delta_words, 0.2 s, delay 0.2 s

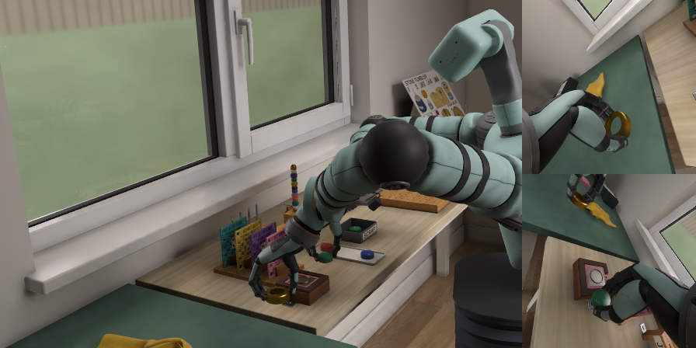R 102 546 1311, 1 100 1, -99 1 -16, 24, tips 12 19 105, 18 57 106, 4 55 105. L -6 524 1096, 0 100 0, 100 0 0, 39, tips 13 -12 105, 18 -64 105, 3 -62 106. Base. Camera 622, -2 26 96, 100 7 0

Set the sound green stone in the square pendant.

R left 52 near 32 tipaway 0 close 15t501512497i499491497m500497499 L right 0 close 15t501482497i499510497m500507498 B500500500
